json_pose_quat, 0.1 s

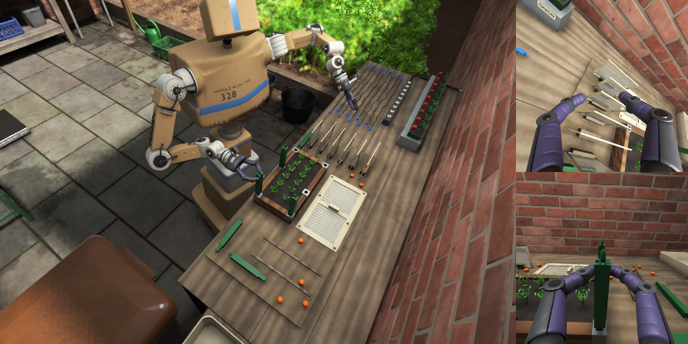R 433 -163 212, 97 25 0, 25 -97 0, 14, tips 0 -15 144, 0 16 145. L 423 479 245, 77 0 -63, 50 -62 61, 50, tips 0 34 146, 0 -33 147. Base. Camera 903 -611 1073, -45 42 -79, 64 76 4
{"right": {"position": [0.433, -0.163, 0.212], "rotation": [0.091, -0.702, -0.091, -0.700], "gripper": 0.014, "thumb": [0.000, -0.015, 0.144], "index": [0.000, 0.016, 0.145]}, "left": {"position": [0.423, 0.479, 0.245], "rotation": [0.186, 0.814, 0.394, 0.385], "gripper": 0.050, "thumb": [0.000, 0.034, 0.146], "index": [0.000, -0.033, 0.147]}, "base": [0.000, 0.000, 0.000]}

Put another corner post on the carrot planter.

{"right": {"position": [0.434, -0.163, 0.207], "rotation": [0.090, -0.703, -0.090, -0.700], "gripper": 0.000, "thumb": [0.000, 0.020, 0.121], "index": [0.000, -0.033, 0.108]}}
